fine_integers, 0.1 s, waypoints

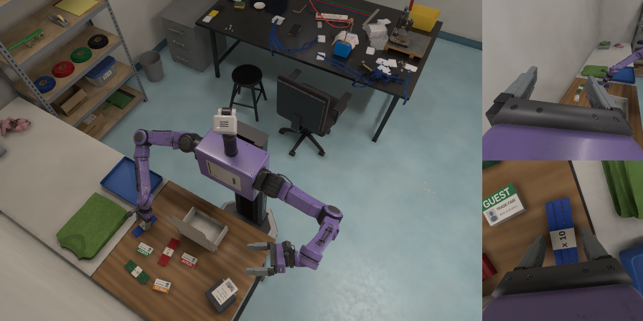R 475 -372 38, 40 -8 -91, -18 -98 0, 70. L 467 359 638, 52 -85 -9, -80 -46 -38, 94. Base. Camera 738 538 1800, -44 -31 -84, -53 85 -4
47480,-37233,3793,30203,-2740,6452,6974,46694,35879,63814,15610,-13296,17895,9400,0,0,0

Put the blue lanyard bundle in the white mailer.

47480,-37233,1593,30234,-2758,6399,6973,46731,35940,63810,15608,-13290,17895,9400,1,0,6
